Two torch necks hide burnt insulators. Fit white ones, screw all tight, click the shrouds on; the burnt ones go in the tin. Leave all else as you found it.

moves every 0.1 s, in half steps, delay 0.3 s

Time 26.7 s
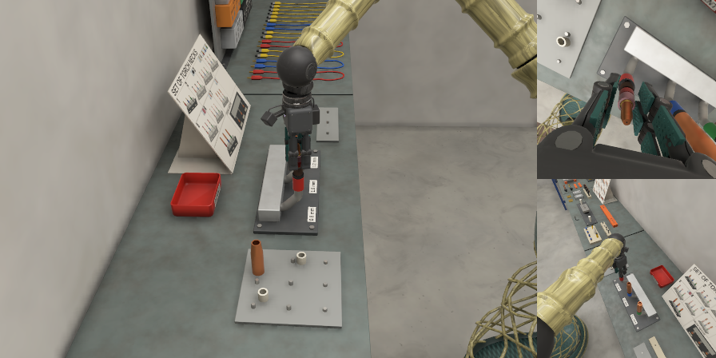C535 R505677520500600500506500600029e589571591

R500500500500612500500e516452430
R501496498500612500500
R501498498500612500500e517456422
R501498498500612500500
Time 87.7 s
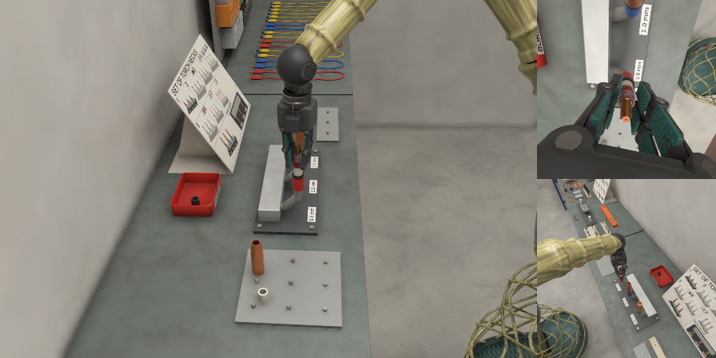C535 R505676519500600500598500481028e594559575

R500500500502388501500
R501500498500388500500e483550558
R501500498500388500500
R500502500500388500500e483552547
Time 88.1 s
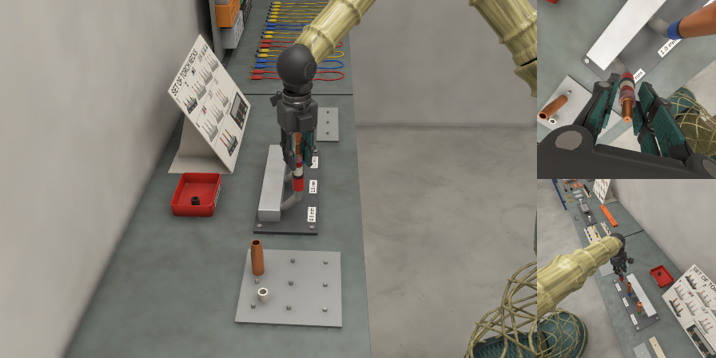C535 R505676520500600500583500555028e590569589

R501502498500388500500
R501500498500390500500e485550540
R501498498500390500500
R500500500500390500500e487544532
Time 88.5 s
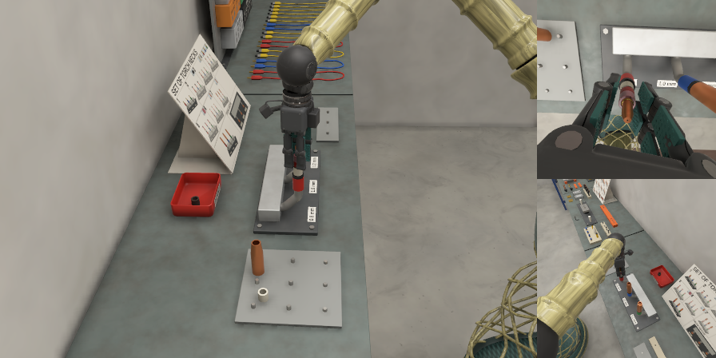C535 R505677520500600500515500599028e587579599

R500500500502392501500
R501502498502394501500e488540524
R501500496500394500500
R500502500500394500500e490538522
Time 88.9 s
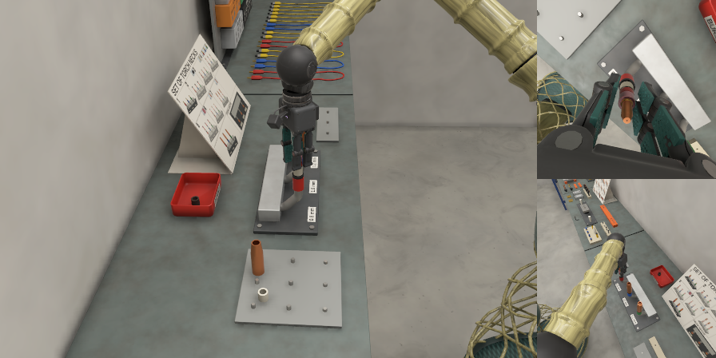C535 R505677520500600500438500578028e584588605

R502500501500394500500
R502500499500394500500e493534519
R501498498500392500500
R500500500502394501500e492532514
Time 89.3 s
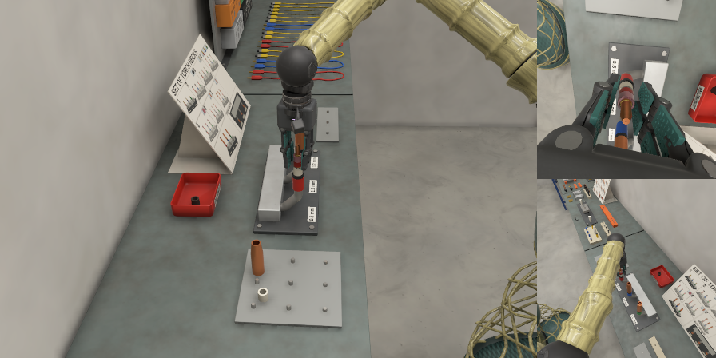C535 R505677520500600500401500511028e581596610

R500500500502394501500
R500500500500394500500e493530513
R501498498500394500500
R501500498500394500500e493528511
